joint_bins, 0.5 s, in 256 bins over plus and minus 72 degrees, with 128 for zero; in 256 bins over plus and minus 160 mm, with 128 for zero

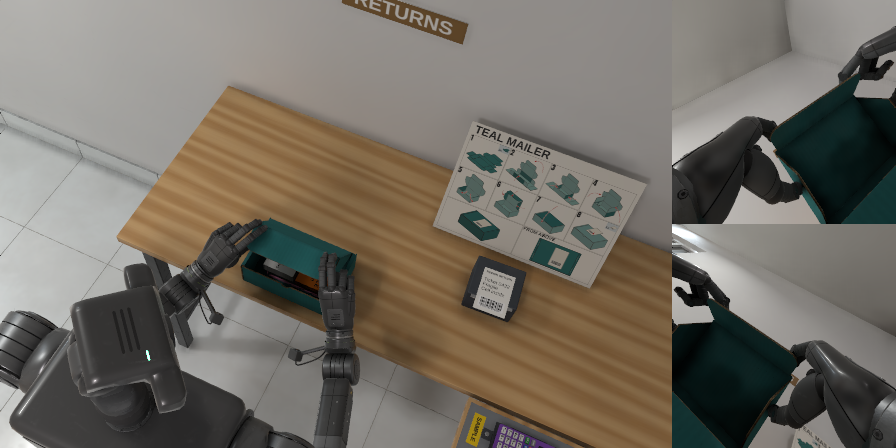R joints 0 11 -16 86 -8 39 6, 500 -99 963, 94 33 -11, 3 25 97, 57, tips 12 11 124, 25 85 125, 7 82 125, -10 41 65, -22 39 59. L joints 2 12 -18 85 -7 38 7, 504 94 962, 93 -35 -12, -3 25 -97, 63, tips 15 -8 124, 24 -86 126, 6 -85 125, -10 -40 66, -22 -39 60. Torso joints 384. Base. Camera -157 -322 2257, 50 17 -85, 40 -91 5

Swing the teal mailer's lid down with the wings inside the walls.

114 135 127 150 124 100 126 142 128 128 128 128 128 128 128 128 128 128 128 128 128 128 128 114 134 128 150 124 101 125 154 128 128 128 128 129 128 128 128 128 128 128 128 128 128 128 128 128 128 128
